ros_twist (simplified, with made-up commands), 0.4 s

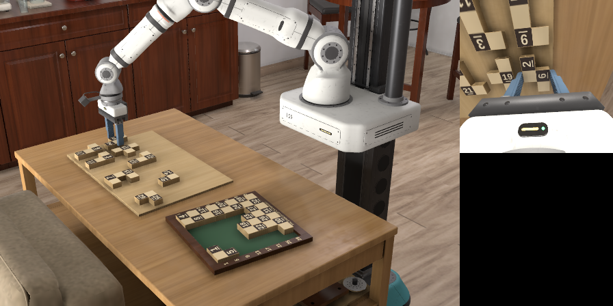R 597 -385 34, 0 0 -100, -1 -100 0, 55. Base. Camera 1389 1277 835, -54 -72 -43, -80 60 -2

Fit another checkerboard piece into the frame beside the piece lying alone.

twist: {linear: {x: 0.004, y: 0.028, z: 0.065}, angular: {x: 0.00, y: 0.00, z: -0.07}}
gripper: {position: 0.045}
cmd_vel: {linear: {x: 0.000, y: 0.000}, angular: {z: 0.000}}
